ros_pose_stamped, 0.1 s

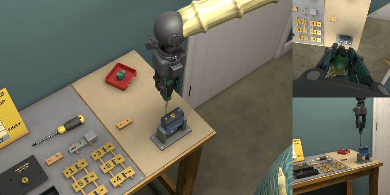R 514 240 306, 0 -1 -100, 17 -99 1, 31. Camera -180 530 1262, 57 -18 -80, -31 -95 0
pose: {position: {x: 0.5145, y: 0.2402, z: 0.3064}, orientation: {x: 0.996, y: 0.086, z: 0.002, w: 0.003}}
gripper: {position: 0.0310}

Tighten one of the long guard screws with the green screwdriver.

pose: {position: {x: 0.5138, y: 0.2415, z: 0.3054}, orientation: {x: 0.944, y: 0.329, z: 0.001, w: 0.006}}
gripper: {position: 0.0169}
